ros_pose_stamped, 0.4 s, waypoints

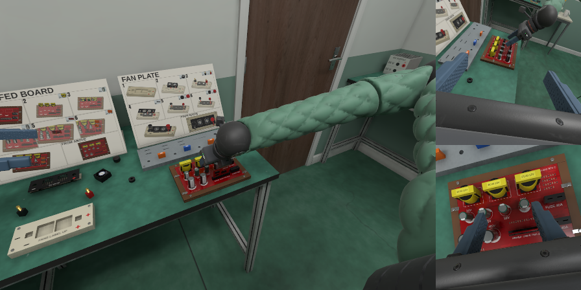R 632 -267 83, 61 0 -79, 0 -100 0, 65. L 633 160 280, 6 -96 -27, -100 -7 4, 110. Base. Camera 136 -40 546, 72 -36 -59, -45 -90 0
right_pose: {position: {x: 0.6316, y: -0.2671, z: 0.0829}, orientation: {x: -0.946, y: 0.001, z: -0.323, w: 0.001}}
right_gripper: {position: 0.0648}
left_pose: {position: {x: 0.6326, y: 0.1597, z: 0.2798}, orientation: {x: 0.591, y: -0.534, z: 0.430, w: 0.425}}
left_gripper: {position: 0.1100}
base: {forward: 0.0000, left: 0.0000, turn_left: 0.000}

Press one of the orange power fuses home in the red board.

right_pose: {position: {x: 0.7153, y: -0.1992, z: 0.0851}, orientation: {x: -0.946, y: 0.001, z: -0.323, w: 0.000}}
right_gripper: {position: 0.0428}
left_pose: {position: {x: 0.6350, y: 0.1616, z: 0.2790}, orientation: {x: 0.591, y: -0.533, z: 0.431, w: 0.425}}
base: {forward: -0.0001, left: -0.0005, turn_left: -0.001}
